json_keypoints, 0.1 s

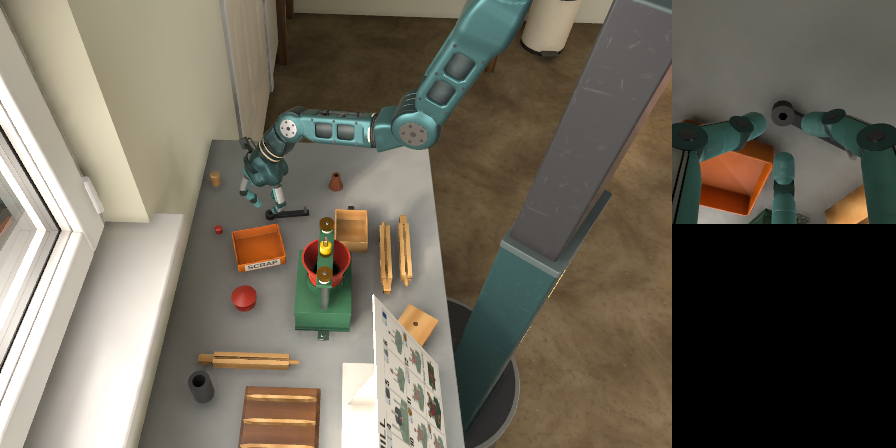R 457 166 56, 0 0 -100, -70 -71 0, 34, tips 0 -25 152, 22 13 152, -22 13 152. Base. Camera -189 758 1042, 38 -50 -78, -78 -63 3
{"arm": {"points": [457.1, 166.4, 176.3, 475.6, 185.4, 56.2, 437.9, 147.1, 56.3], "thumb": [0.0, -25.2, 152.3], "index": [21.9, 12.7, 152.3], "middle": [-21.7, 12.5, 152.4]}, "base": [0.0, 0.0, 0.000]}

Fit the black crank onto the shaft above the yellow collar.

{"arm": {"points": [457.6, 167.3, 168.2, 476.2, 186.5, 48.1, 438.3, 147.9, 48.3], "thumb": [0.0, -25.0, 152.1], "index": [22.4, 12.9, 152.2], "middle": [-21.7, 12.6, 152.3]}, "base": [0.0, 0.0, -0.001]}
